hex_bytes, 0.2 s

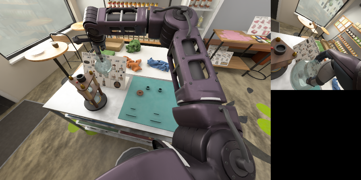R -190 272 444, 0 100 0, -45 0 89, 51, tips 12 8 105, 19 71 105, 5 72 105, -9 36 47, -19 35 42. Base. Head -28 52. Camera 1506, 0 78 62, 100 0 0

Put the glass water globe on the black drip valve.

A1A8A072D7F37ED7058E0800800800800800800800800800800800800800800800800800800800800
